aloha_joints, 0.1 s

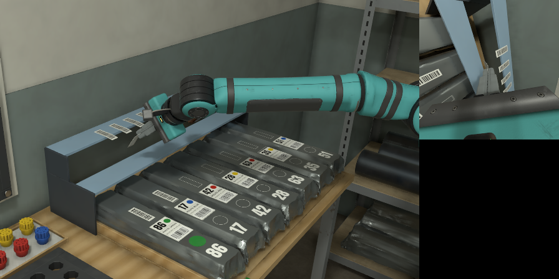R joints -20 23 71 -37 49 142, 1001 227 228, 73 -23 -65, 62 -20 76, 0. Camera 508 1312 782, 25 -87 -43, -95 -30 5
[-0.343, 0.397, 1.233, -0.647, 0.863, 2.484, 0.00]

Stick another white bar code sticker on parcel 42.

[-0.329, 0.277, 1.459, -0.670, 0.788, 2.536, 0.00]
